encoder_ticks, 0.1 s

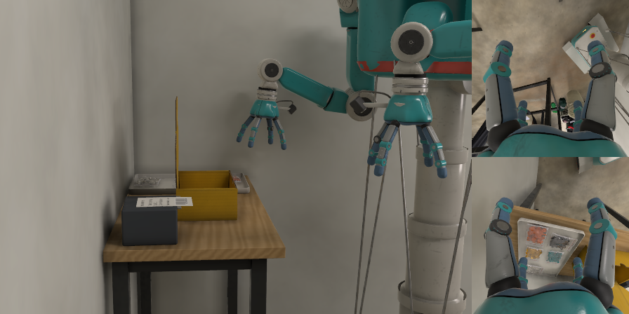R joints -15 2 32 126 11 -109 -56, 211 -461 127, 9 -5 -99, 90 43 6, 126, tips 0 -73 123, 72 0 123, 0 72 123, -72 0 123. L joints 53 43 -62 95 -114 86 -32, 448 206 186, 0 0 -100, 0 -100 0, 126, tips 0 73 123, 73 0 123, 0 -73 123, -73 0 123. Torso joints 592. Base. Camera 1292 793 368, -61 -77 -17, -79 62 1
1881,2068,2415,3485,2171,805,1409,126,0,-73,123,72,0,123,0,72,123,-72,0,123,2645,2534,1341,3129,750,3028,1689,126,0,73,123,73,0,123,0,-73,123,-73,0,123,592,0,0,2048

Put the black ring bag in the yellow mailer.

1879,2068,2416,3487,2172,805,1408,126,0,-73,123,72,0,123,0,72,123,-72,0,123,2646,2532,1341,3129,749,3028,1691,126,0,73,123,73,0,123,0,-73,123,-73,0,123,592,55,1,2006
